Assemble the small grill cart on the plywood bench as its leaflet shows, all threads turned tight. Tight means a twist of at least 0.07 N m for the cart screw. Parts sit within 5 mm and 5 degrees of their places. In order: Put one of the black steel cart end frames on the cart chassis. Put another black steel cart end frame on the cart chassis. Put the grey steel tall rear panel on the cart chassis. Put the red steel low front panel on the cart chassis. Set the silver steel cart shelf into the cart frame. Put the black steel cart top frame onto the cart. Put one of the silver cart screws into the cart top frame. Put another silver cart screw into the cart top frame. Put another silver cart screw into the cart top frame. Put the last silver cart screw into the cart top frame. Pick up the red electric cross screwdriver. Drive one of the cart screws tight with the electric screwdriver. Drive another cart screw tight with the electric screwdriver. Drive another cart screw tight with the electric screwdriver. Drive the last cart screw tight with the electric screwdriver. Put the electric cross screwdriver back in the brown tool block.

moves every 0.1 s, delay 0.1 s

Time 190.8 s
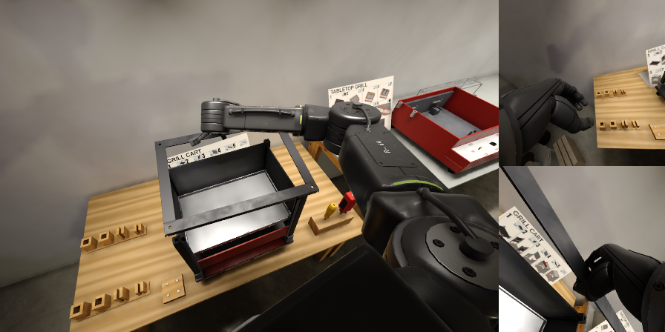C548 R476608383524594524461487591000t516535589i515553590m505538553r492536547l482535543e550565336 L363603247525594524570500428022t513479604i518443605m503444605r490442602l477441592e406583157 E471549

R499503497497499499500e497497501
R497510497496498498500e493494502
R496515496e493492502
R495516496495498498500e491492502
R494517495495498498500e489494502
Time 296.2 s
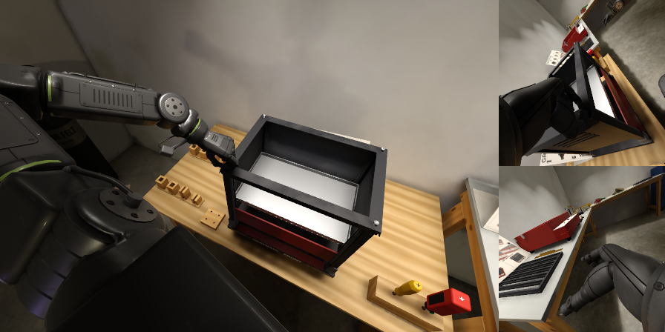C548 R647651205556543571579500439081t513490603i518585605m503589605r489590602l476587586e533620174 L482604344514599508404512524000t515470589i515453592m505463555r491464549l482465544e400530313 E541549

L499501499512500497500
L500501499512499501500
L500501499511499505500
L501501499509499509500e514473506
L502501499506500511500
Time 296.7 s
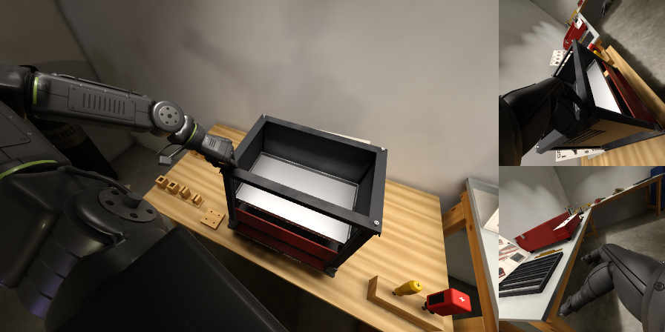C548 R647651205556543571579500439081t513490603i518585605m503589605r489590602l476587586e533620174 L482604344515596524403509524000t515469590i515453592m505463555r491464549l482465544e399526309 E541549

L502501500503500512500
L503500500499500512500
L502500501495500511500e520483514
L502500501492500507500
L500501502490499501500
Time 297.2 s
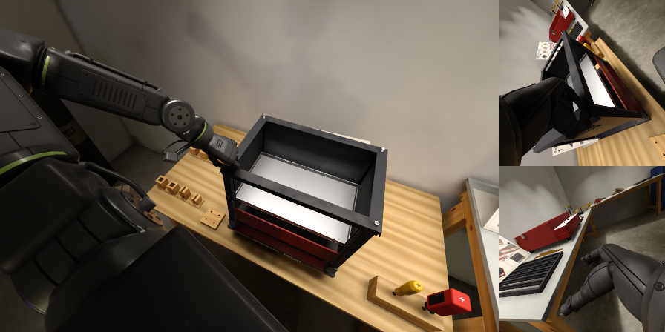C548 R647651205556543571579500439081t513490603i518585605m503589605r489590602l476587586e533620174 L482604344499597524403493524000t515470590i516453591m505463554r491464549l482465544e407516314 E541549

L499501502491499495500
L499501502495500491500
L499501501498500491500
hold
hold
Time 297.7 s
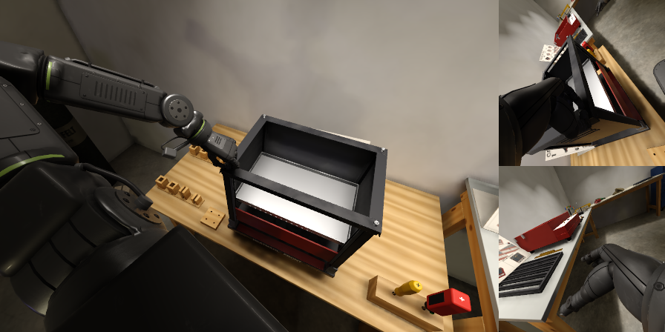C548 R647651205556543571579500439081t513490603i518585605m503589605r489590602l476587586e533620174 L483604344506599516403502524000t515470590i516453591m505463554r491464549l482465544e404522314 E541549

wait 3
L500500501
L500499501
hold
L500498501
hold
hold
Lt501497499
Lt500499500i500501500
Lt500501500i500499500
Lt500502500i500498500
Lt500503500i500498500
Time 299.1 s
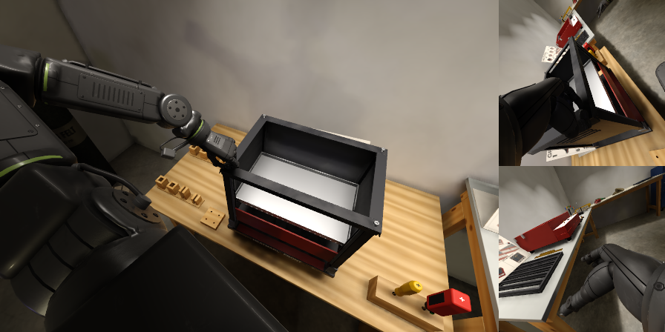C548 R647651205556543571579500439081t513490603i518585605m503589605r489590602l476587586e533620173 L482604344507599516403503524000t515470590i515453592m505463554r491464549l482465544e403522313 E541549

Lt500503500i500497500
Lt500505500i499494500m500500501r500500501l500500501
Lt499503500m500500504l500500502
Lm500500505r501503503l500500503
Lm500500505r500502503l501501504
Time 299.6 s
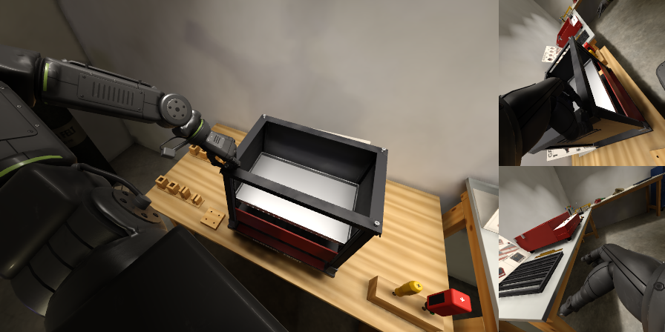C548 R647651205556543571579500439081t513490603i518585605m503589605r489590602l476587586e533620173 L482604344507598516403503524007t515475590i515447592m505463556r491465549l482465545e403522313 E541549

L500498499m500500504r500501503l501502503
L500490499m500500503r500500502l501501502
L498480500r500500502l500501502
L490473504r500500502
L480472510
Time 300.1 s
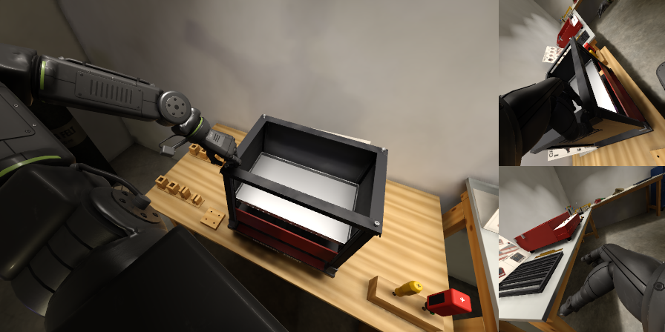C548 R647651205556543571579500439081t513490603i518585605m503589605r489590602l476587586e533620173 L482601344507598516403503524008t514475590i514445592m505463562r492467553l482467549e403521312 E541549

L465476518
L454482525r500500501e487500478
L446486530
L444489531e487510484
L443489531
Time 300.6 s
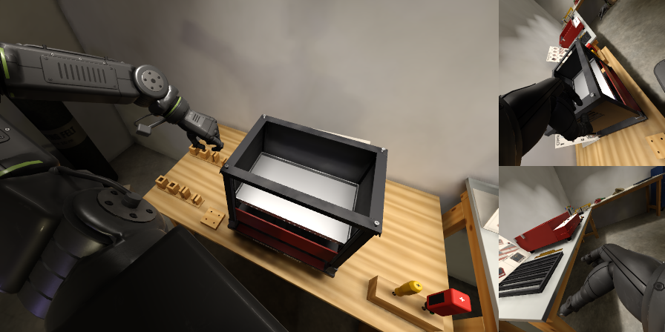C548 R647651205556543571579500439081t513490603i518585605m503589605r489590602l476587586e533620173 L469593352507598516403503524008t514475590i514445592m505463562r492467555l482467550e398520303 E541549

L445490530
L451491527
L460493522
L474495514
hold
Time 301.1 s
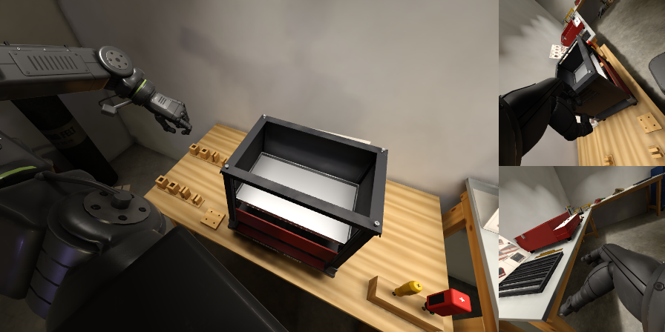C548 R647651205556543571579500439081t513490603i518585605m503589605r489590602l476587586e533620173 L449589363508598516403504524008t514475590i514445592m505463562r492467555l482467550e395525300 E541549

L495499502
hold
hold
hold
B498503503
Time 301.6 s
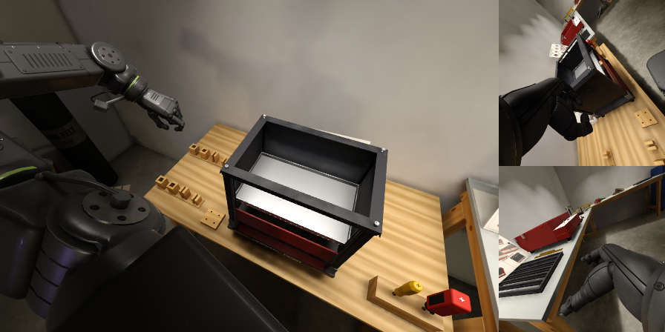C548 R647651205556543571579500439081t513490603i518585605m503589605r489590602l476587586e533620173 L445589365507598516403503524008t514475590i514445592m505463562r492467555l482467550e395525300 E541549

B494513510
B487527521
B480540531
B475549539
B473553542
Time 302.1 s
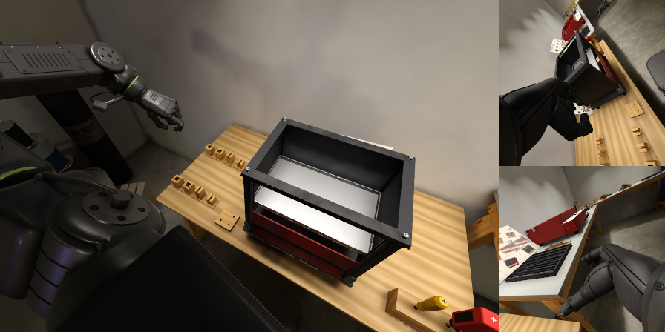C548 R646652205555543571579500439081t513490603i518585605m503589605r489590602l476587586e532620172 L444588365506599516403502524008t514475590i514445592m505463562r492467555l482467550e397525301 E541549

B473552542
B475547537
B481538530
B488525520
B495511509
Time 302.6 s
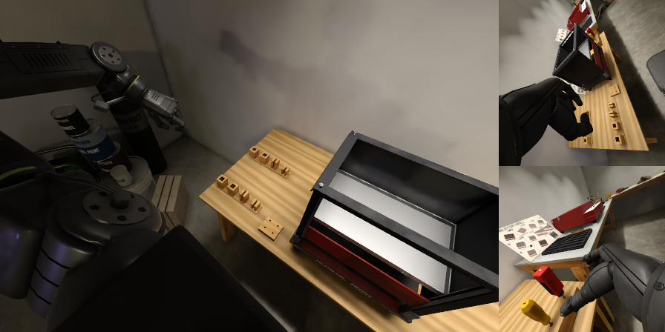C548 R648651205556543571579499438081t513490603i518585605m503589605r489590602l476587586e536620172 L446589365507598516403503524008t514475590i514445592m505463562r492467555l482467550e399525300 E541549

hold
hold
hold
hold
hold
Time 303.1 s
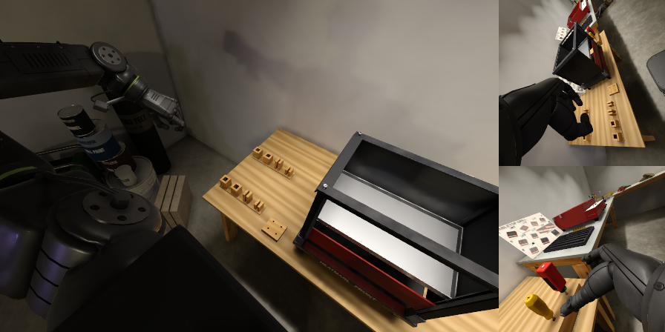C548 R647652205556543571579500439081t513490603i518585605m503589605r489590602l476587586e532620173 L445588365507599516403503524008t514475590i514445592m505463562r492467555l482467550e394525301 E541549

hold
hold
hold
E498500
E484500
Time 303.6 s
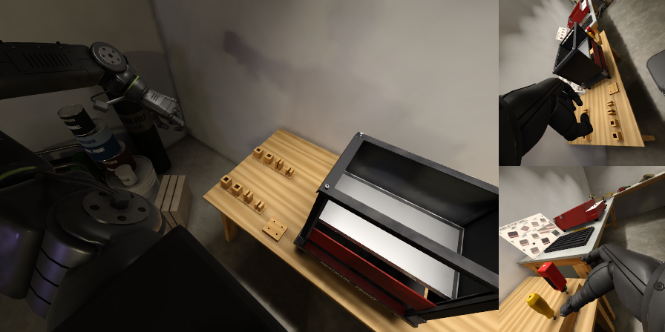C548 R647651205556543571579500439081t513490603i518585605m503589605r489590602l476587586e533620173 L445589365507598516403503524008t514475590i514445592m505463562r492467555l482467550e395525300 E541549

E457500
E423500
E390500
E366500
E353500
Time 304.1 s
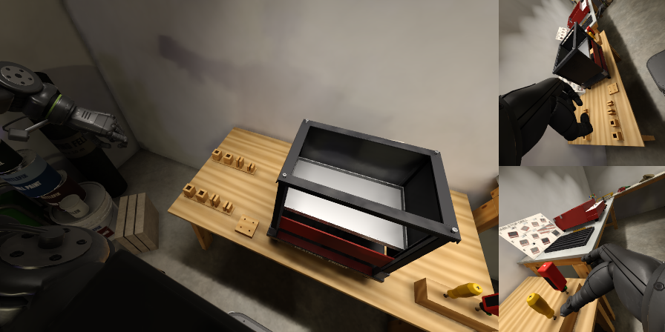C548 R648651254530543585594500467081t513490603i518585605m503589605r489590602l476587586e550620187 L405589341502598517400503492008t514475590i514445592m505463562r492467555l482467550e379525264 E523549

E352500
E365500
E390500
E424500
hold
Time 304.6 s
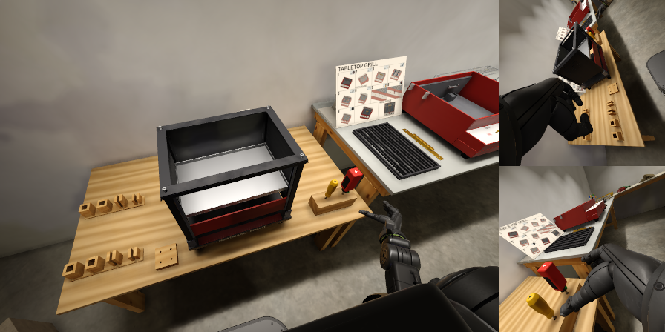C548 R598651345468543584593500536081t513490603i518585605m503589605r489590602l476587586e566620231 L357589255490598514429503430008t514475590i514445592m505463562r492467555l482467550e386525179 E482549

hold
hold
hold
hold
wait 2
R501506514500501500500t500504501i500498500m500495500r500495500l500497502
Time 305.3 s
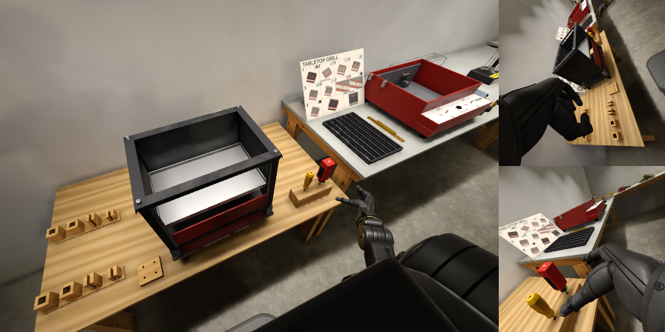C548 R586651355460543581589500545081t513490603i518585605m503589605r489590602l476587586e566620238 L355589241489598513436503423008t514475590i514445592m505463562r492467555l482467550e392525168 E477549

R502512528500502500500i500497500l500496502
R503519546500503500500i500498500m500495500r500495500l500496502
R504523555500503500500t500507500i500501499m500495500r500495500l500497502
R503523555500503500500i500503498m500495500r500495500l500499500
R503519547500503500500i500504498l500499501
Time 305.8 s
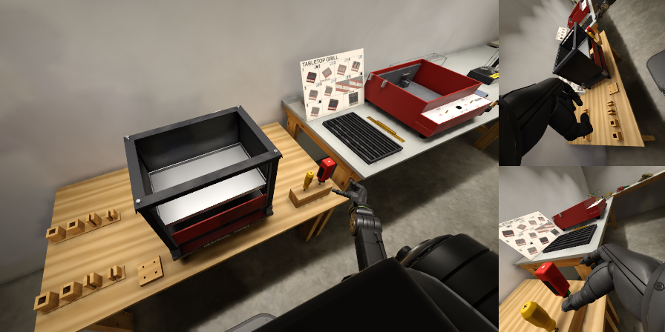C548 R587657369462542582590500543072t513496605i517579607m503583605r489583602l476583589e564623250 L355589241489598513436503423008t514475590i514445592m505463562r492467555l482467550e392525168 E477549

R502512530t500512501i500499500m500496500l500499501
R502506515t499500500i500506498m500499500
R501502505t500498500i500504498
hold
hold
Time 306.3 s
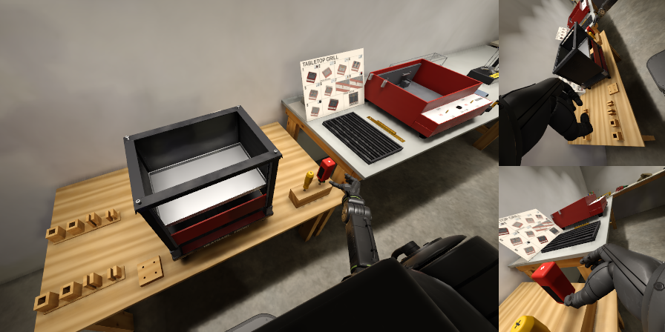C548 R588661379463542583591500541067t513500605i517579607m503579605r489580602l477580590e562623265 L355589241489599513436503423008t514475590i514445592m505463562r492467555l482467550e392525168 E477549

hold
R497506510i501503498
R492511520t500506501i500505499m500499500
R488515530t501522500i500497501m500494500
R486517534t502535496i500489501m500491499
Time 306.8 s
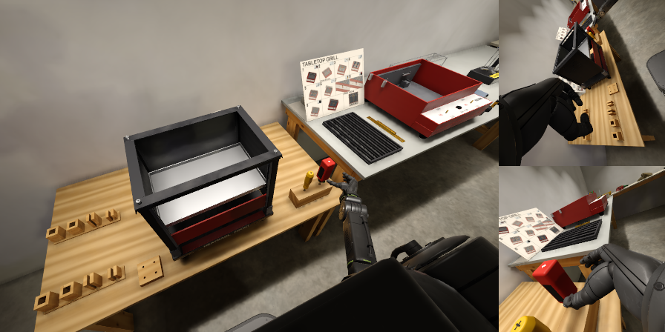C548 R586663382463542583591500540066t513502605i517581607m503579605r489580602l477580590e561623268 L355589241489598513436503423008t514475590i514445592m505463562r492467555l482467550e392525168 E477549

R487517533t502531495i500486502m500492500
R488515529t499482500i500503498m500505501
R490512524t498470502m500508501
R492509519t499463500
R496506512t500477497
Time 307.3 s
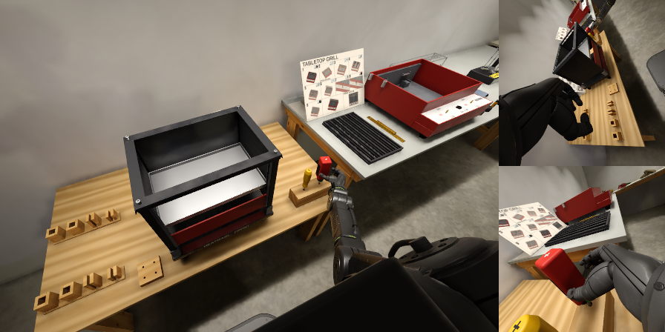C548 R581670394463542583591499541059t512506606i517577606m503578606r489580602l477580590e558620283 L355589241489599513436503423008t514475590i514445592m505463562r492467555l482467550e392525168 E477549

Rt501490498
R500501501t500502501
Rt500507501
hold
hold
